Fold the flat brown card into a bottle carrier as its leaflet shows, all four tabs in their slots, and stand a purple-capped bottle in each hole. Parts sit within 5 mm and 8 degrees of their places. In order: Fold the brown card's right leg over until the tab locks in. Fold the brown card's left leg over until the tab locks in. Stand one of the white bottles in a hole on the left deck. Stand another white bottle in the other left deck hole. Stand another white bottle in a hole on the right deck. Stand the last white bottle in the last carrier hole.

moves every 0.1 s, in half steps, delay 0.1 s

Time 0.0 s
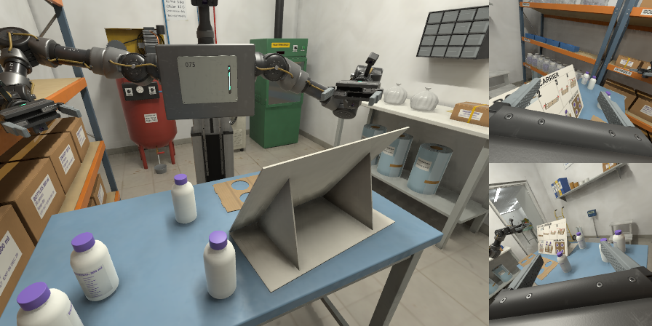C527 R385541387589507455455512412110e307501472 L565533404440507420420502560110e613561512

hold
B499500505
B497500517
B494500534
R504498501 L503500505 B491500551
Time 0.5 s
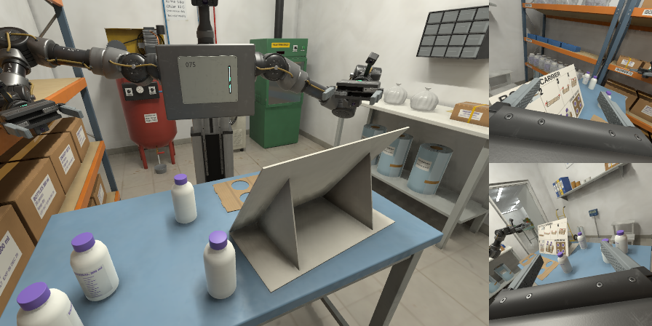C527 R388541385590507458457513410110e308501470 L568533408442507419418502558110e613561515

L505500505 B489499563
R504498501 B488499570
R502500500 B488499571
B488499569
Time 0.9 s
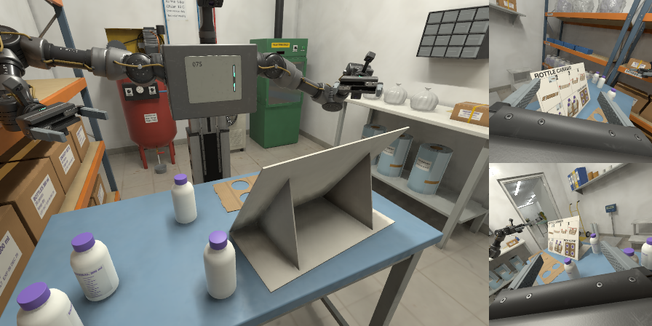C527 R412541379597507475474512404110e317501449 L585533434458507410409502542110e609561545

B489499563
B491499551
B493500536
R498500500 L499500498 B496500518
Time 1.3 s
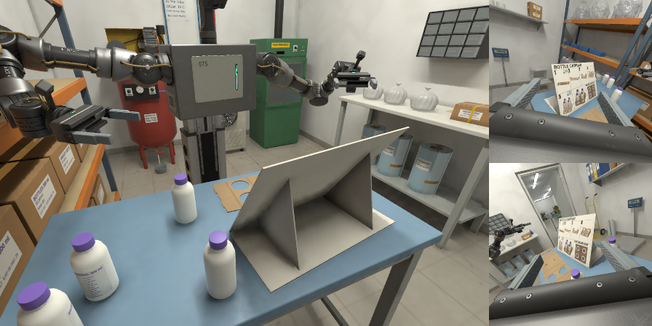C527 R435541377599507492491512401110e330501428 L595533460474507404404502526110e600561576

L497500495
R494500499
hold
hold
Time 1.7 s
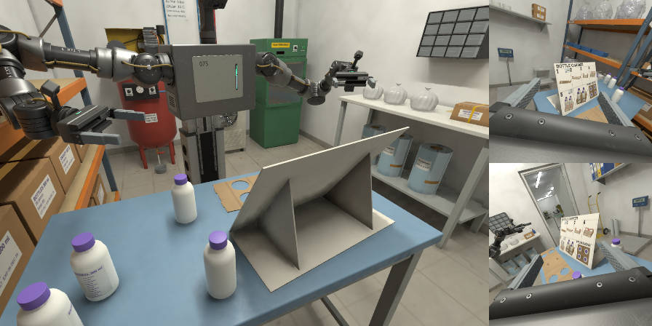C527 R436541377600507493493513401110e332501425 L596533463476507403403502525110e598561581

hold
R500498500 L500498500
R500490500e500490500 L500490500e500490500
R500476500e500474500 L500474500e500476500
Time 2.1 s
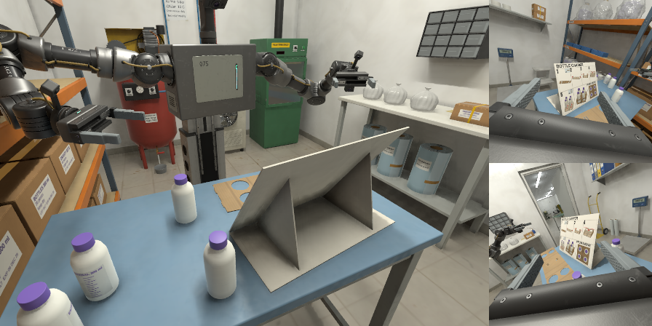C527 R436541377600507493493512401110e332501425 L596532463476507403403502525110e598561581

R500458500e500458500 L500458500e500460500
R500446502e500450502 L500446502e502448499
R500442500e500446502 L500444500e504444501
R500446500e500448502 L500446500e502448500
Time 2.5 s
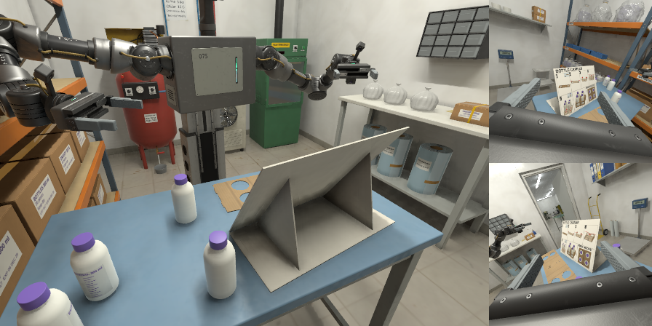C527 R436532377600507493493512401110e332494425 L596524463476507403403502525110e598555581

R500450500e500450500 L500450500e500450500
R500452500e500452500 L500450500e500452500
R500454500e500454500 L500454500e500454500
R500454500e500456500 L500454500e500456500
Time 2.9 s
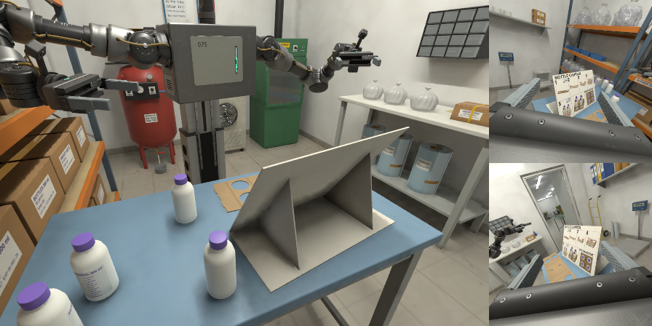C527 R436521377600507493493512401110e332481426 L596513463476507403403502525110e599542581

R500456500e500454500 L500456500e500456500
R500462500e500458498 L500460500e498460501
R500476500e501470496 L500476500e494472501
hold
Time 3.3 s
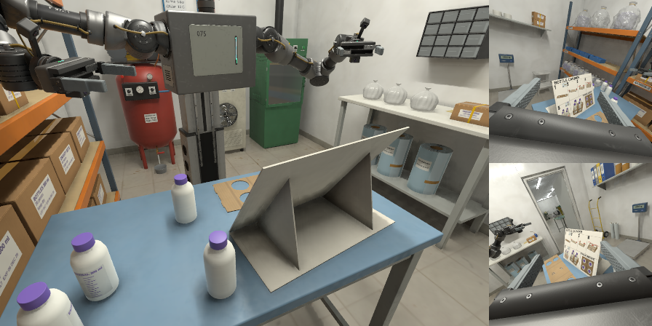C527 R436514377600507493493512401110e332475425 L596506463476507403403502525110e599536581

hold
R500500500
L500498500
hold
R502498499500500500460 L498500500500500500460
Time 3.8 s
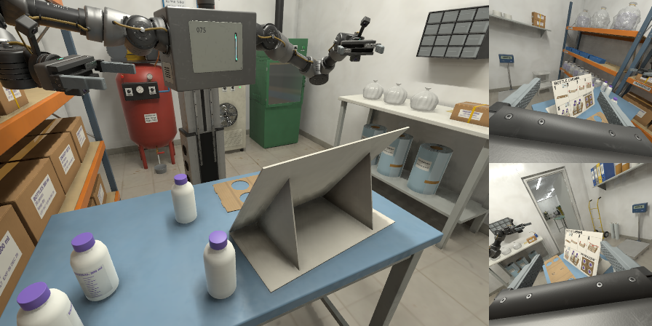C527 R436514377600507493493512401110e332473425 L596505463476507403403502525110e598534581

R529500490504504507460 L493516494508498502460
R560502479509508514460 L487534487515496506460
R576504475510510519460 L481546483520496509460
R573506476509510521460 L482546481520496509460
